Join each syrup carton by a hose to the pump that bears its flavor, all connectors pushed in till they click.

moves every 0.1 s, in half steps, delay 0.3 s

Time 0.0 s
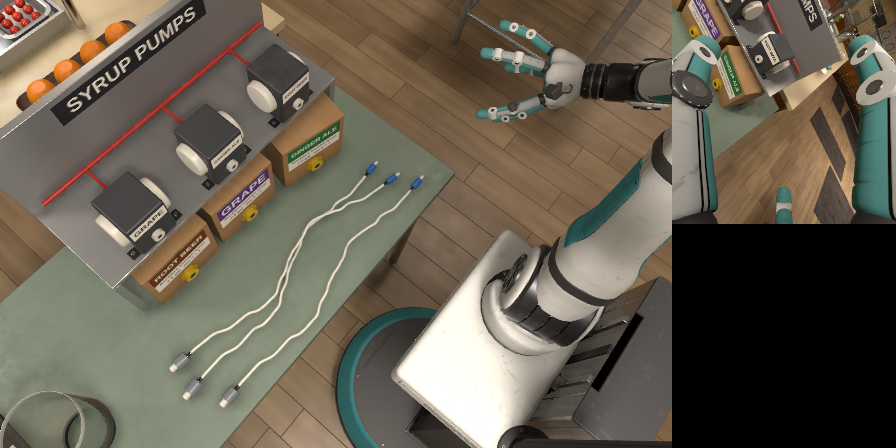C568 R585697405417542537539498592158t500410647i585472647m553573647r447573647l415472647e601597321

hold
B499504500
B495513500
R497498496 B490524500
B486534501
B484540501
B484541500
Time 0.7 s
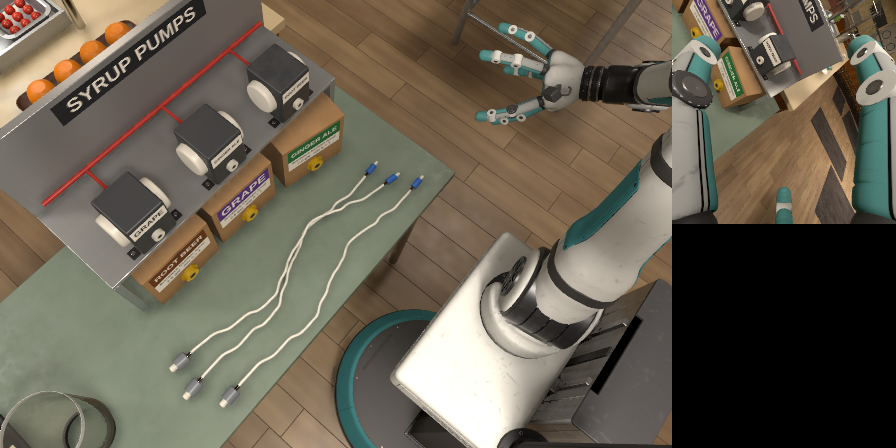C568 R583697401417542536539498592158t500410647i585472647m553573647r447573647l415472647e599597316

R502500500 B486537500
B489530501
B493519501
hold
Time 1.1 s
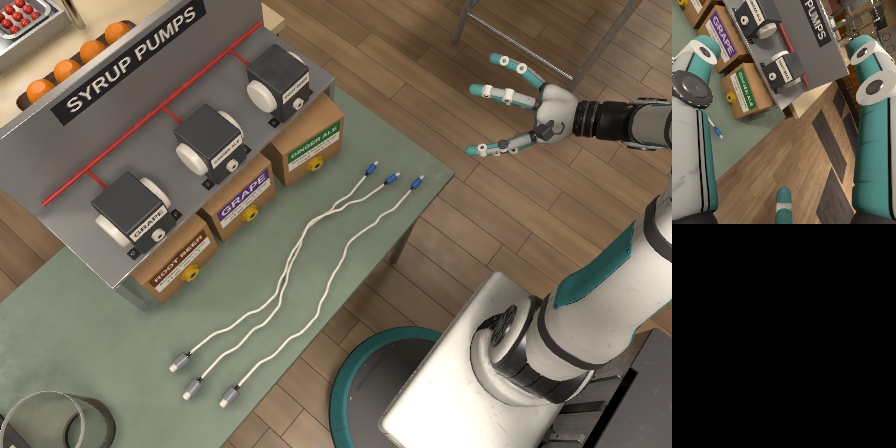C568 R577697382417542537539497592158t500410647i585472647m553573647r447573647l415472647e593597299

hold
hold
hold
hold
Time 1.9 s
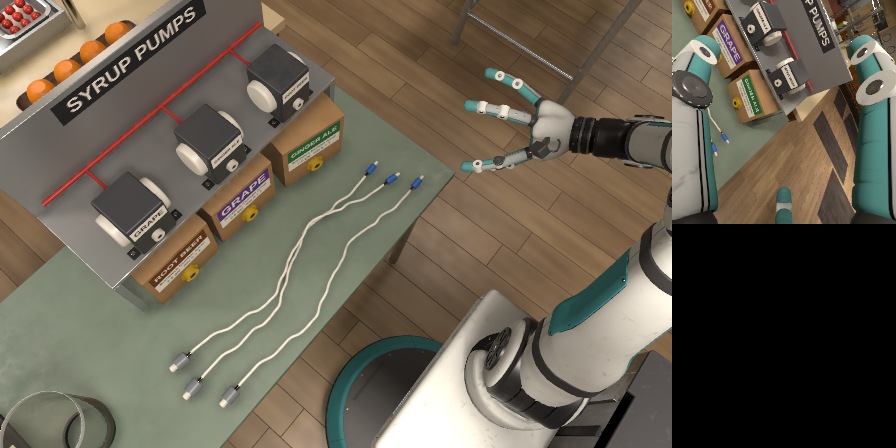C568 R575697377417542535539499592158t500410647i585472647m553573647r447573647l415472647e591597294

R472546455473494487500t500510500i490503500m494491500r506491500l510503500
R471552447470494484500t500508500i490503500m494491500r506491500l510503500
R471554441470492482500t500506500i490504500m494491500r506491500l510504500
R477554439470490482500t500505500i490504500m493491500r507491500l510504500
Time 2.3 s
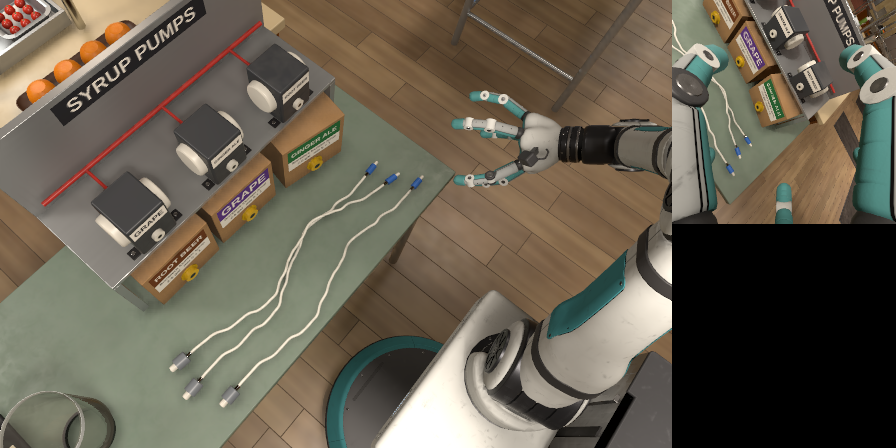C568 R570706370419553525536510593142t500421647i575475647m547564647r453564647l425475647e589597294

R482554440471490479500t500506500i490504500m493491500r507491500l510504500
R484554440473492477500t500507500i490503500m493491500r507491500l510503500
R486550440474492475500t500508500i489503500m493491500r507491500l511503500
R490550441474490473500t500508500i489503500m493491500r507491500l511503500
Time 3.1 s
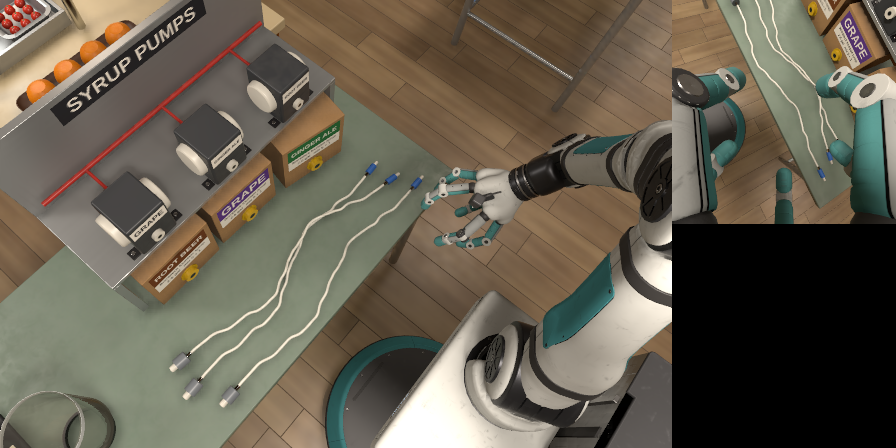C568 R563730343441580489532536587095t500439647i551483647m531543647r469543647l449483647e584597294

R506544458489486468500t500510500i489504500m493490500r507490500l511504500
R507544466493484467500t500510500i488504500m493490500r507490500l512504500
R508542472495484466500t500511500i494502500m496495500r504495500l506502500
R506540480499482467500t500511499i494502499m497495499r503495499l506502499
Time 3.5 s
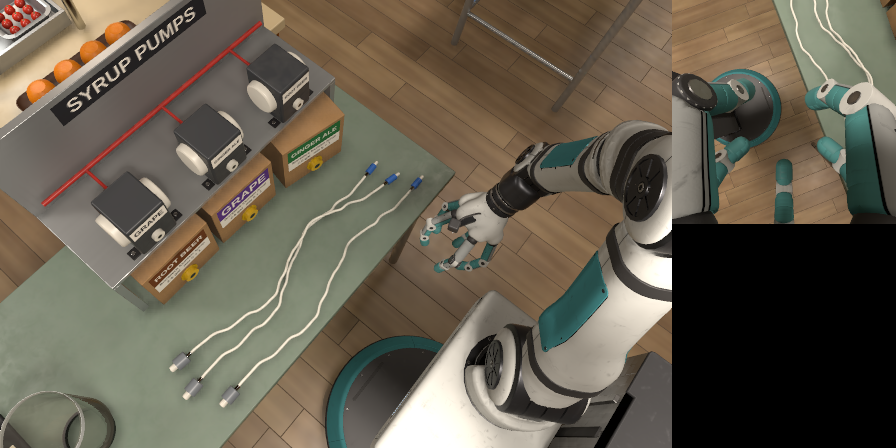C568 R564740333462589475533538586069t500450647i538488647m523532647r477532647l462488647e581597297

R504540491506480470500t500511499
R500540500508480472500t500502499
R490540512513478475500t500507497i487504495m492489495r508489495l513504495
R480540521518476478500t500501500i499500500m499500500r501500500l501500500
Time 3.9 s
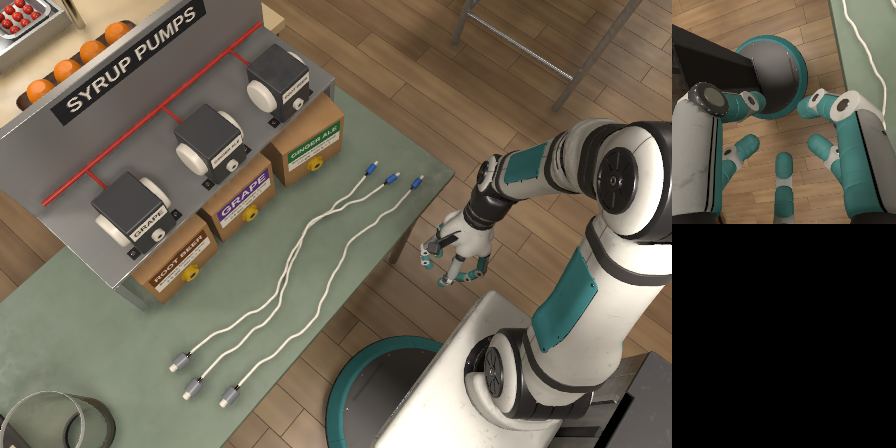C568 R567750328488595471530531590050t500464646i530490647m518525647r482525647l470490647e576599302

R467540529521476483500t500503501m501502501r499502501
R454540534522474489500
R436540538524474495500t500503501
R423540540525474501500t500508497i488504495m493489495r508489495l512504495
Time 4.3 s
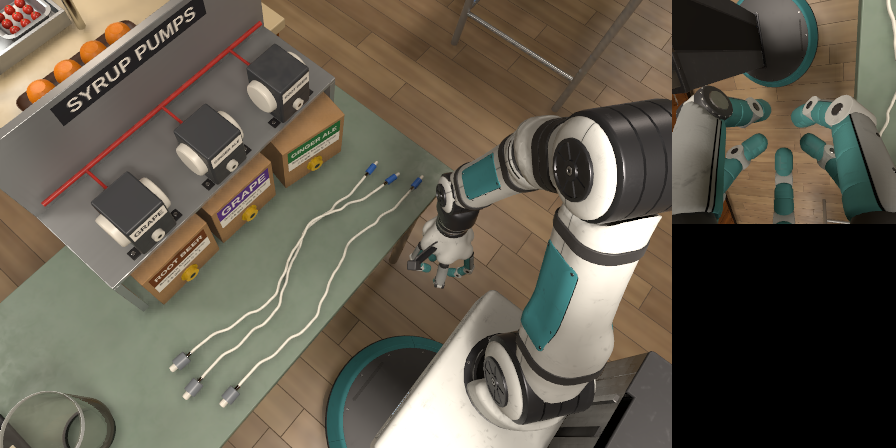C568 R563759333509598483517516597042t500467646i526492645m516522645r484522645l474492645e567602308

R413538534522476508500t500501500i501500500m501500500r499500500l499500500
R408534529519478512500t500500501m501502501
R406532521515478515500
R405530513513480516500m502503501r498503501
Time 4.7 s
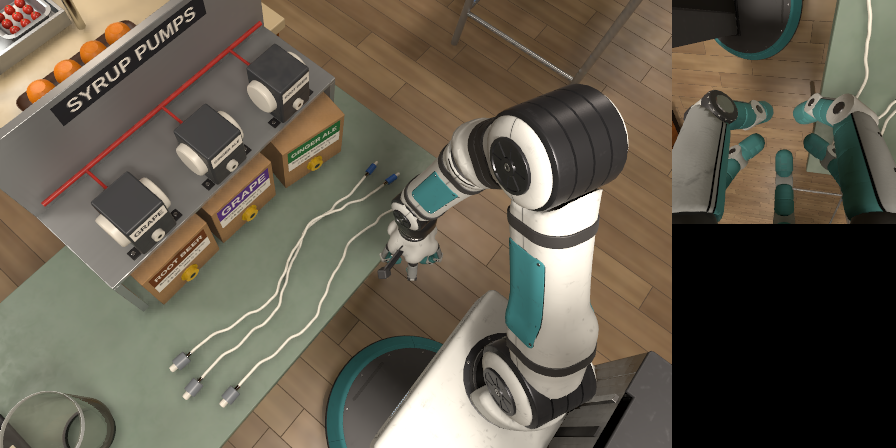C568 R547768342511599501498499600033t500473645i522493644m514519644r487519644l478493644e554608314

R404528508510482518500
R404526501506484521500
R411522496504486520500
R419520492502486518500
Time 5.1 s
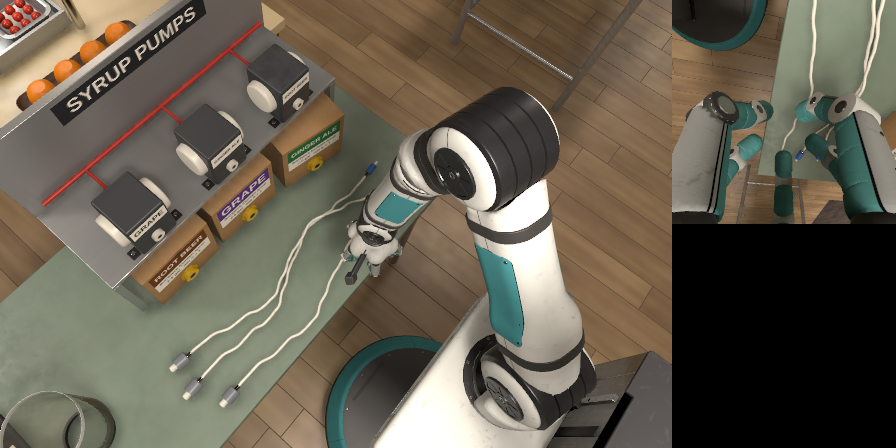C568 R525775346499599512484488598043t500470647i528491646m517524647r482524646l472491646e542615316

R416522487500486518500
R408524480498486521500
R405522473494484522500
R406520468490484520500
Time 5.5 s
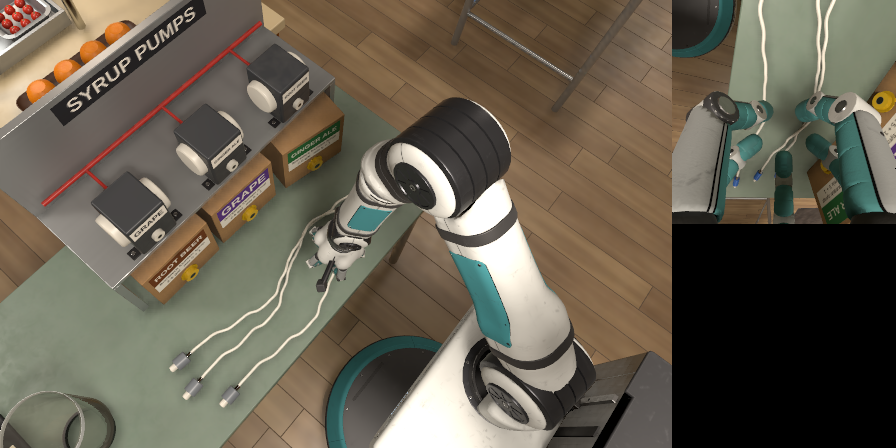C568 R505780344485598512475484596044t500470647i528491646m518524647r482524646l471491646e533620317

R408520462488486521500
R410522457488486519500
R413520453486484519500
R415520446483484518500
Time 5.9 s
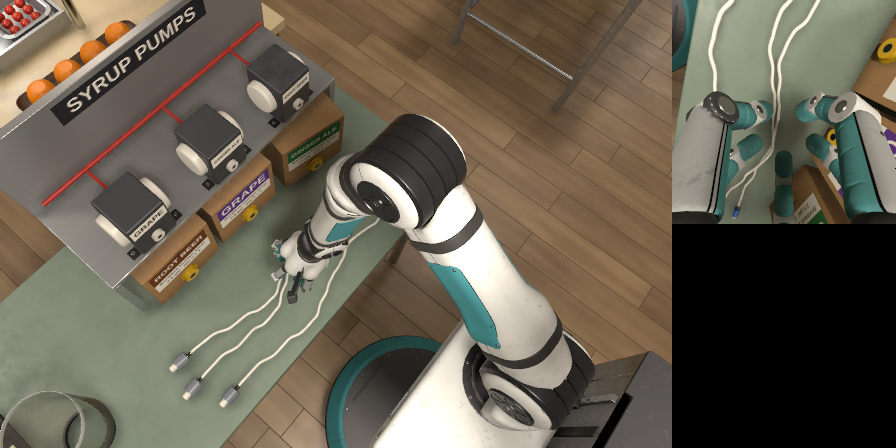C568 R483785337470595504467486593044t500470647i528491646m518524647r482524646l471491646e524628316

R420520441480484514500
R422522438478484513500
R427522433476482511500
R433524430475480507500
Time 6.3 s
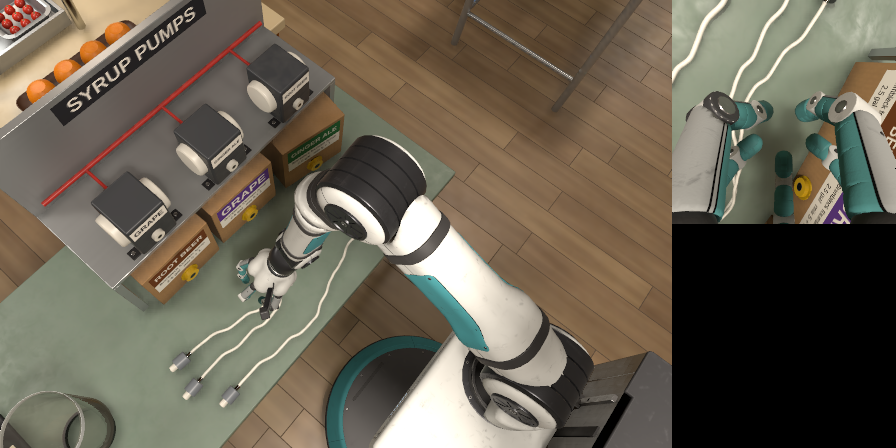C568 R464790324459591488457492590044t500470647i528491646m518524647r482524646l471491646e515636314

R440528427474480503500
R446536425473480499500
R456542434477482499500
R466544446483488497500
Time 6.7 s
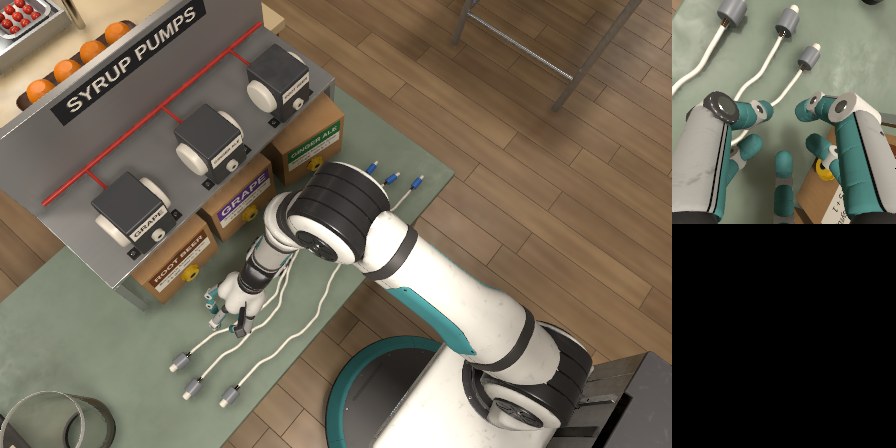C568 R448796308459585466445506583044t500470647i528491646m518524647r482524646l471491646e506648311

R475544460491492498500
R484540471496496499500
R490530482
R494520491
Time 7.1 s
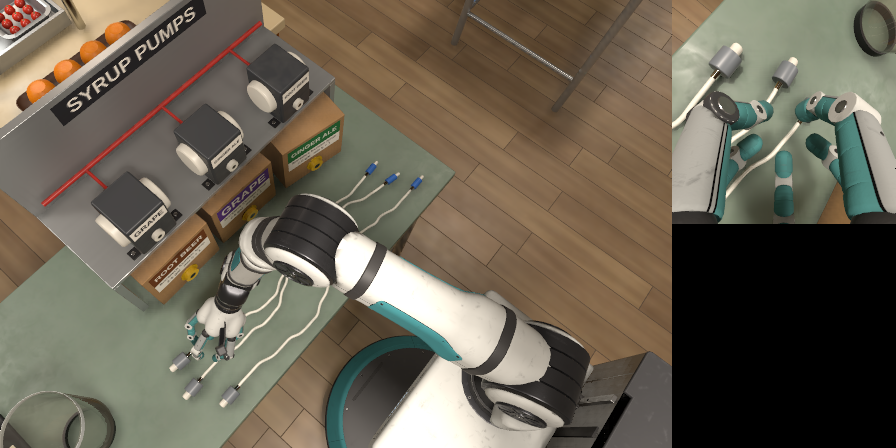C568 R440806295465581452437518576044t500470647i528491646m518524647r482524646l471491646e499662307

R499508496
hold
hold
R502498502
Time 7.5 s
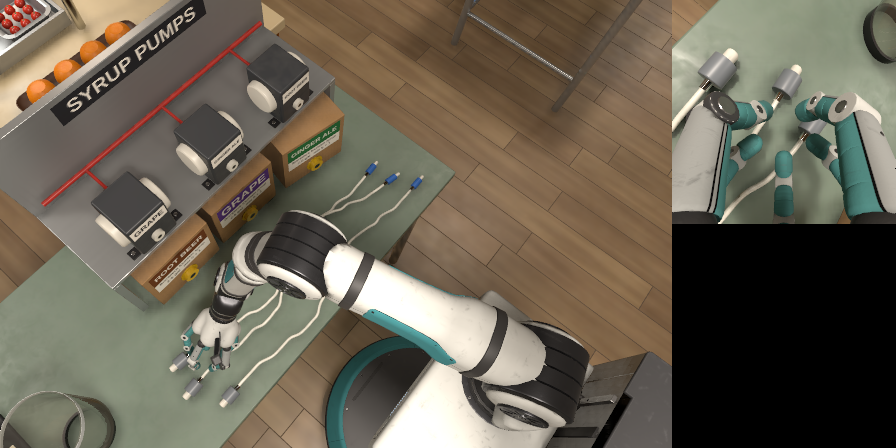C568 R438811292466580451437519575044t500470647i528491646m518524647r482524646l471491646e497667306

R502500500
R498508492
R494516483500502502500
R492528473500504502500
R489534468500504500500
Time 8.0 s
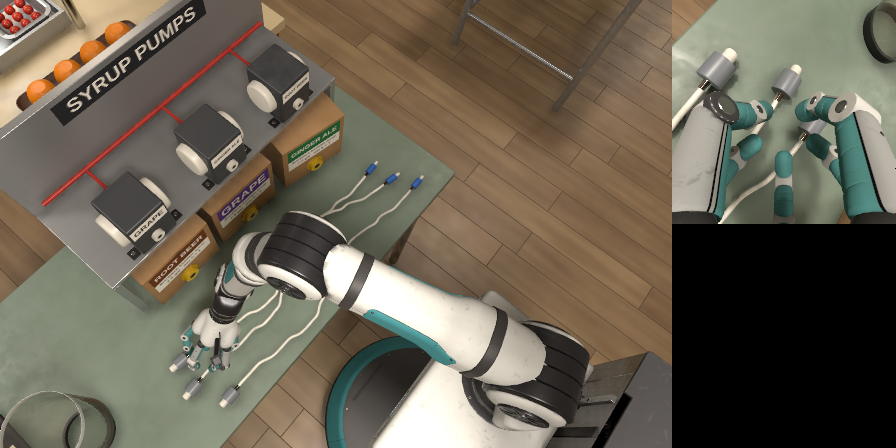C568 R438811292465580451437519575044t500470647i528491646m518524647r482524646l471491646e497668305

R487538466498504500500
R485538468498504502500
R489534476
R490526482
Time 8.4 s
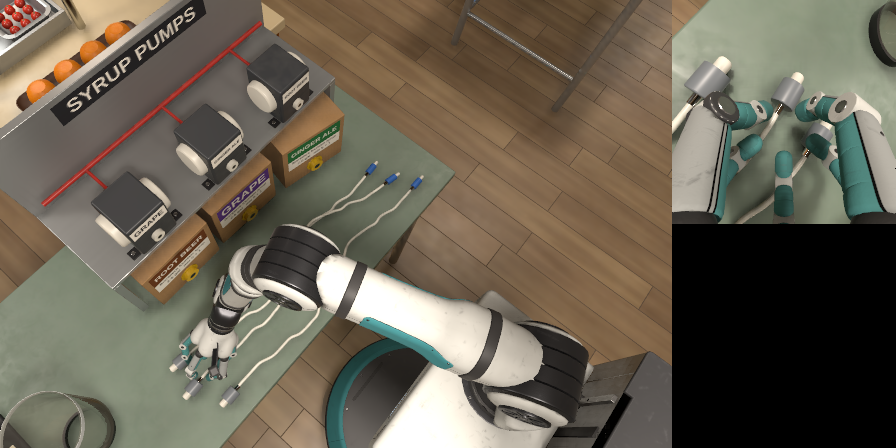C568 R435818286464580452439519577044t500470647i528491646m518524647r482524646l471491646e494675301

R493518487
R496512491t500503499i499500500m499499500r501499500l501500500
R501514494t500506499i496501500m497496500r501498501l502501501
R501518496500500500500t500509500i493502501m495493500r502495502l504502502
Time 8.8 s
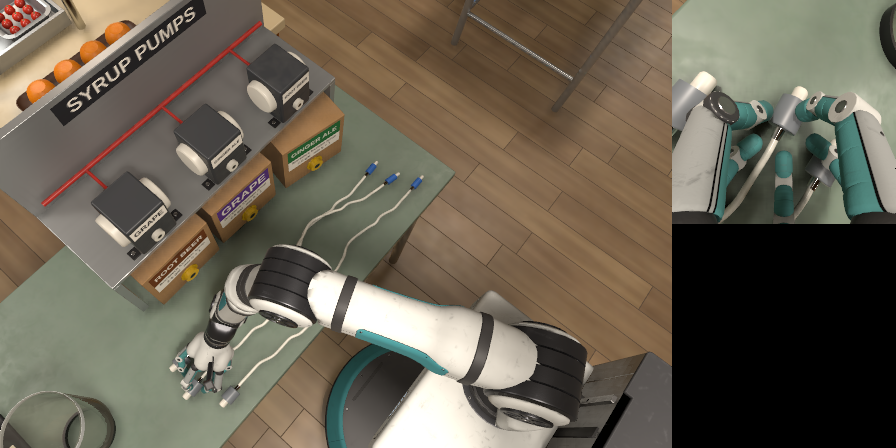C568 R432825281463579452439519577043t500470647i528491646m518524647r483523646l473491646e493681298

R504520497t500505500i500500501m494491500r503494502l506503502
R505524497t500501499i495502498m499498499r498501501l497501501
R505522497t500503497i488504495m498497497r499499498l499502499
Ri486505495
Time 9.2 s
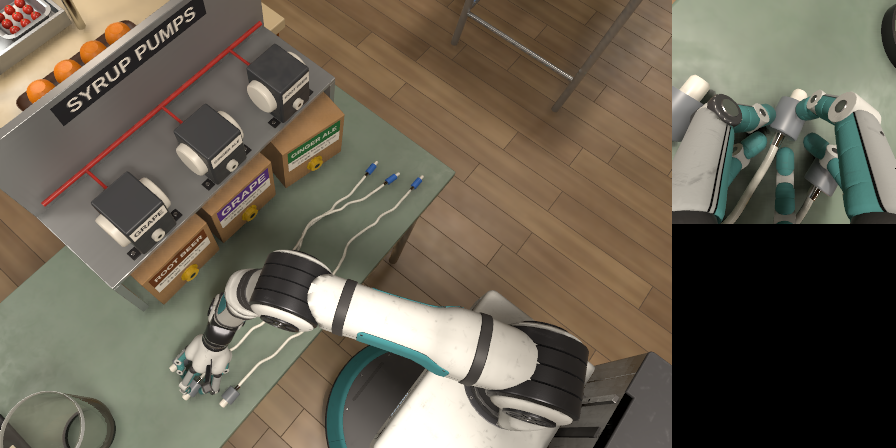C568 R431826280462579452439518577031t500476647i532489648m515520647r489518645l480491645e493683298

hold
Rr497501501
hold
hold
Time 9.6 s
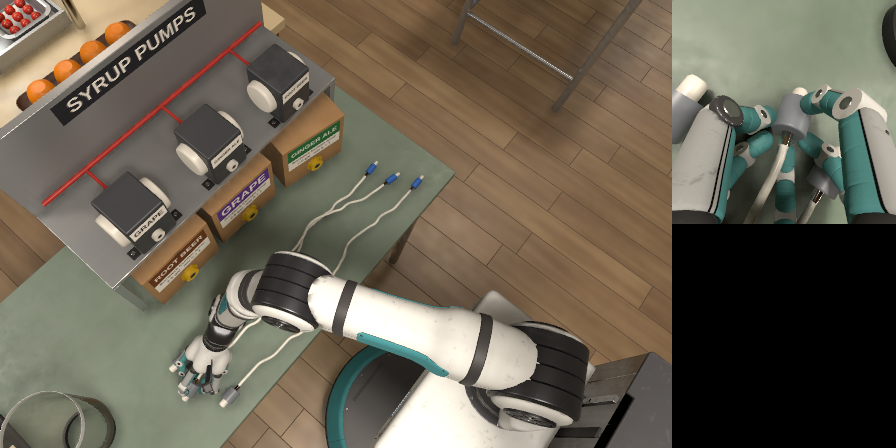C568 R431827280462578451439519577026t500476646i535489648m513517645r491515642l484493643e493684298

R506508499
R506500499
R506488501
R506478501i487504496r499501500l498500500
R506480501i491502497m499497498l499500500
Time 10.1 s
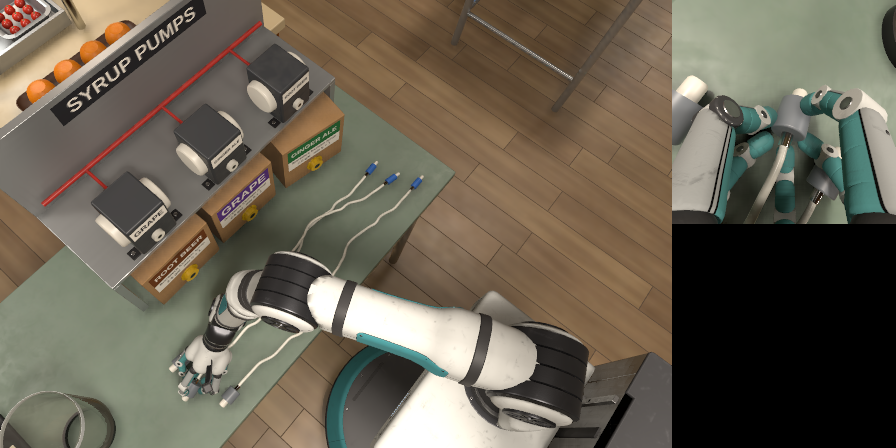C568 R431827280462579451439519577026t500477646i534489647m512518645r490515643l483494643e493684298

Rt500505498i498500500m498495498r501499500l501500500
Rl501500500
hold
Rt500504499i499500500
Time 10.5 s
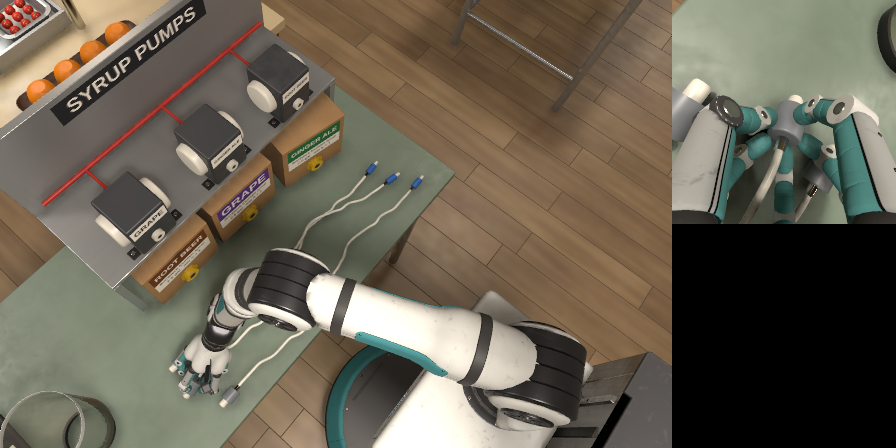C568 R432824280463580452440519578026t500477645i526492645m511518644r489516643l481494644e493680298

hold
R504496501l500501500
R504494501
hold
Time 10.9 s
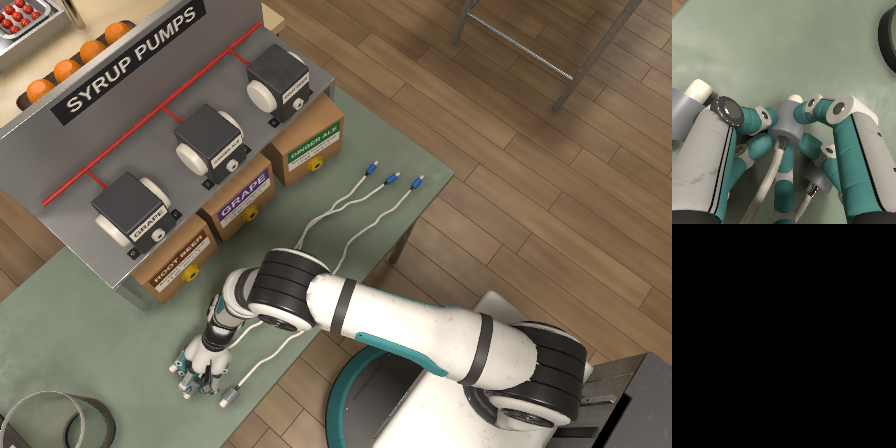C568 R432824280463580452440519578026t500478646i526492646m512518645r489515644l481494644e493680298

hold
hold
R504484499
R504464501
R505444503500502500500
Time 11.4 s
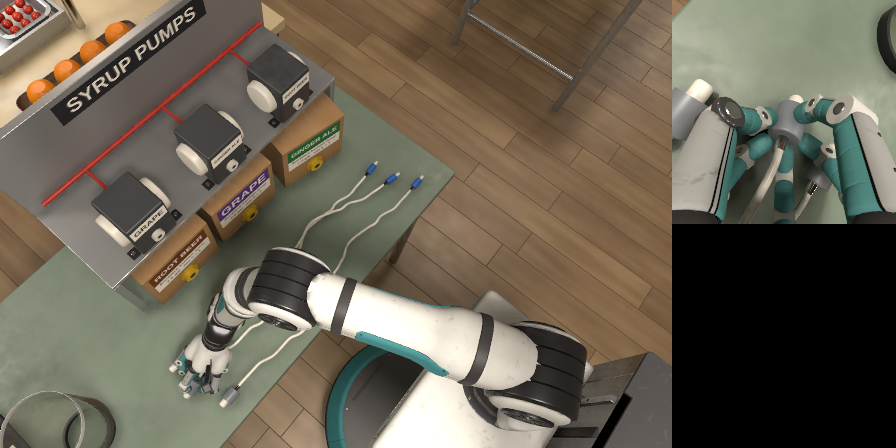C568 R432824280463580452440519578026t500478646i526492646m512518645r489515644l481495644e493679298

R510432510500504502500t499504498i498500500r500498500l501499500
R526430529501514504500
R545436552499524506500
R557450570499530506500
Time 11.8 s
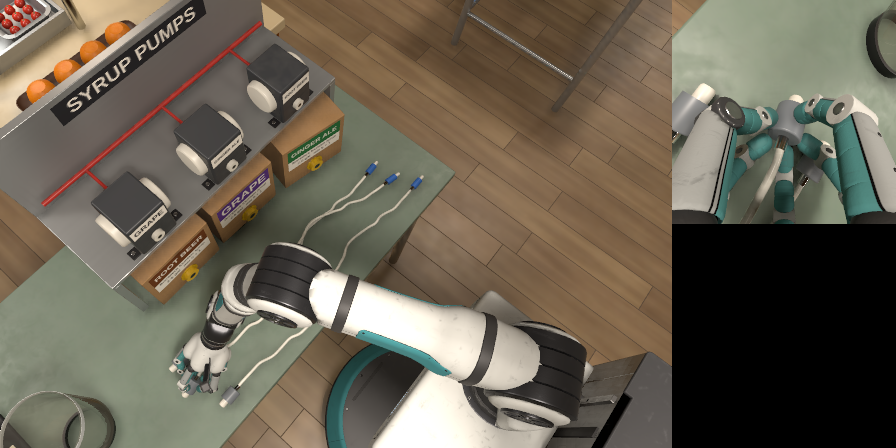C568 R432815281462580453440518578026t500478646i526492646m512518645r489515644l481495644e494669298

R562466575500534508500t499505497m497495497r500498498l501500499
R565478577500536508500t499506497i497500499m496494496r501497498l502501499
R565482577500536508500t499505497i498500499m497495497r500499499
R563482577500536508500t499504498r500501500l499500500
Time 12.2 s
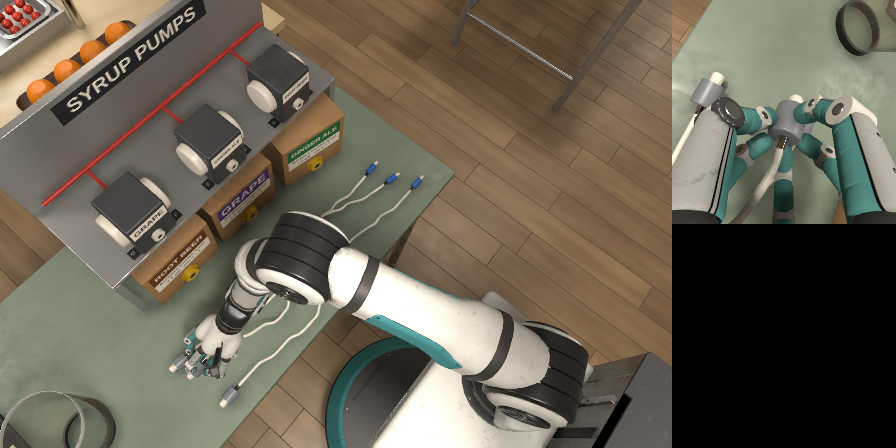C568 R441803293451578461455516588025t500477646i526492646m511518645r489514644l481494644e500656306

R565486577500536508500t499504498m499495498l499500500
R565488577500536510500t499505498m498494497r501500500l501500500
R563490577502536510500
R563492577502536508500t499504499m499495498r501501501l500500501
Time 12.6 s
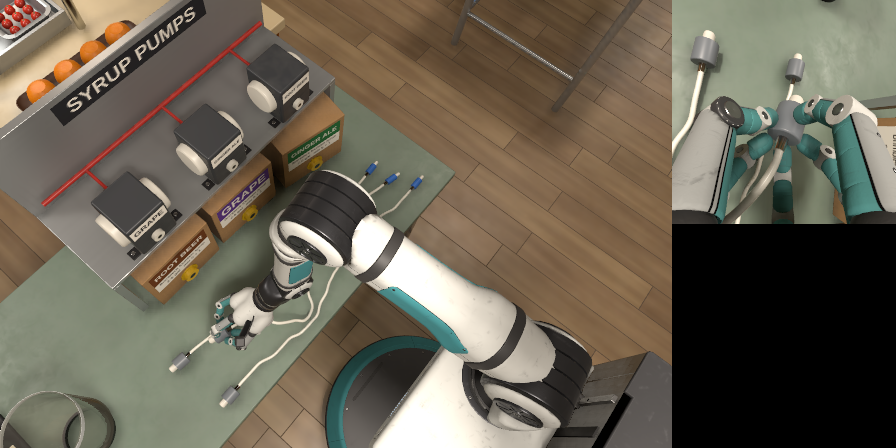C568 R455799310437574476480514597025t500478645i526492646m511518645r488514643l481494643e508652318

R563496577500536508500t499505498m498494497r501500500l501500500
R565500577500536508500t499504498m499495498r501501501l499500500
R563500577500536508500t499504498r500501500
R563502577502536510500t500505498i492502497r501500500l502500499
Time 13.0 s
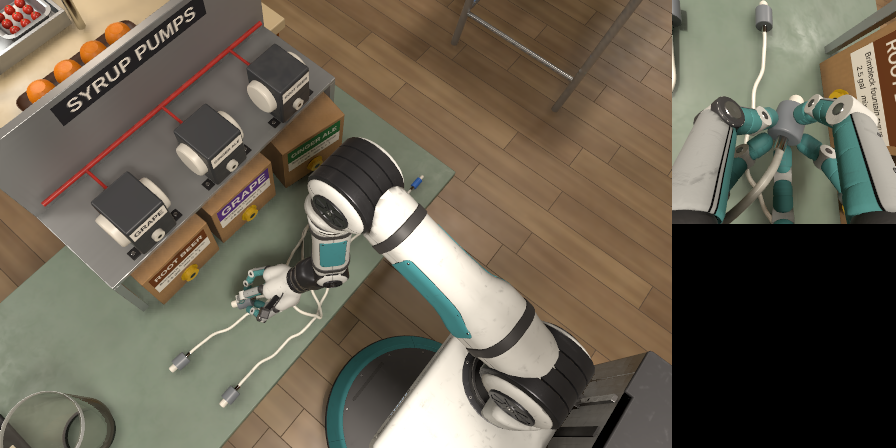C568 R468797327428570494505513599025t500478646i526492646m511518645r489514643l482494644e518652329

R563506577502536510500t500504498l501500500
R562510575500536508500t500505498i492502497m498495498r502499500l502500499
R560510575500536508500l502500500
R560512575502536508500t500504498i494502498m499495498r501500500l501500500
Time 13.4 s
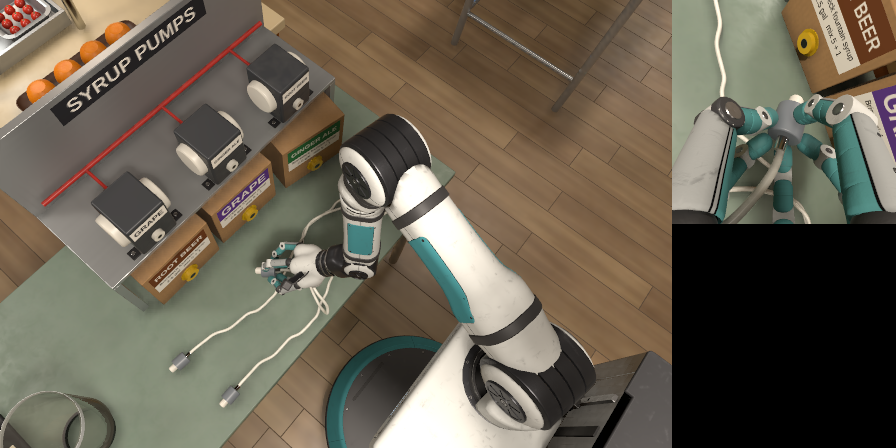C568 R481798344425565514530514594025t500478646i525492646m511518645r489514643l482494643e528656339

R561514577502536508500
R563518577500536508500i493502497l501500499
R560520575500538508500
R560524575502538508500
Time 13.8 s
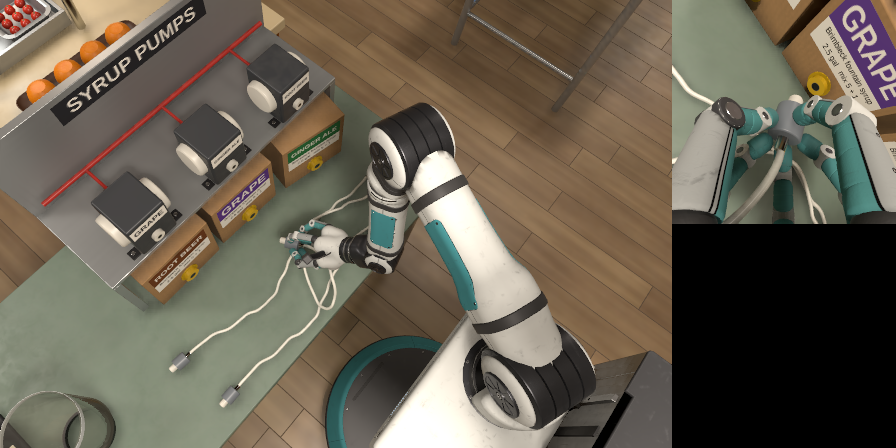C568 R494800362428560534553517583025t500478646i525493646m511518645r489514644l482495644e538662347

R558526576502536508500t500505498i492502497m498494497r502499499l502500499
R559530578502536508500t500506498i491502497m497493497r503498499l503501499
R553532577502536508500t500506497i490502496m497492496r503497498l504501499
R535534572502530508500
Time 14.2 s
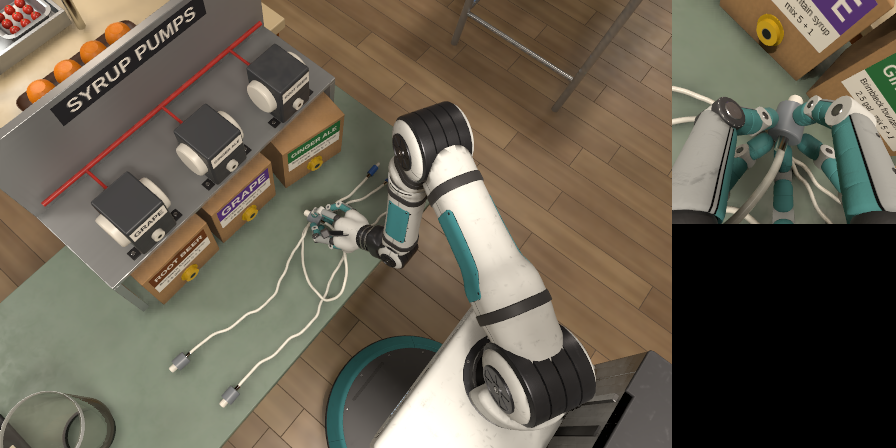C568 R507805379436556553572521566025t500478646i525493646m511518645r489514644l482495643e547670352

R516534568501522506500l502500500
R497532556500512502500
R486526542500506500500
R485516526
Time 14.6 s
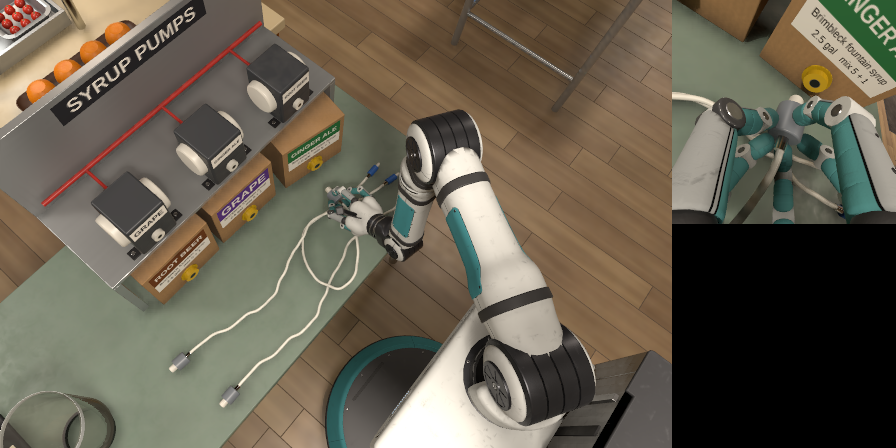C568 R517813396446552567584526547024t500478646i524493646m511518645r489513643l483495643e551680354

R487510517
R493504507t500505498i492502497m498494498r502500500l500499500
Rt500504498i494501497m499495498r501501500l499498500
hold
